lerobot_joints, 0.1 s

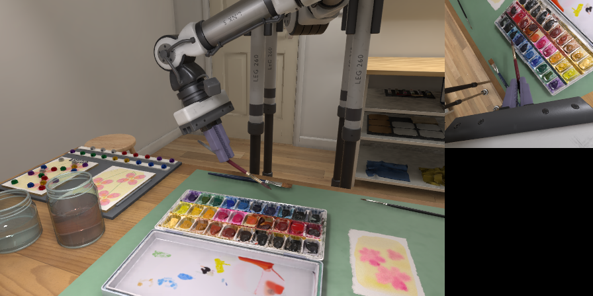R joints -23 105 110 120 88 92 26, 604 -127 93, 6 44 -90, 87 -47 -17, 7. Torso joints 627. Base. Camera 1180 48 350, -88 -28 -37, -29 96 -3
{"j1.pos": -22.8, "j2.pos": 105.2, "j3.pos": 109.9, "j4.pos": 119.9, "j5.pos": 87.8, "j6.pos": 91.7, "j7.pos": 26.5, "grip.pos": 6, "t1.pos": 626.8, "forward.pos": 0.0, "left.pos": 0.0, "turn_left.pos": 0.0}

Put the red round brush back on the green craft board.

{"j1.pos": -24.7, "j2.pos": 105.0, "j3.pos": 107.6, "j4.pos": 120.2, "j5.pos": 88.1, "j6.pos": 89.4, "j7.pos": 36.6, "grip.pos": 0, "t1.pos": 626.8, "forward.pos": 0.1, "left.pos": 0.1, "turn_left.pos": 0.0}
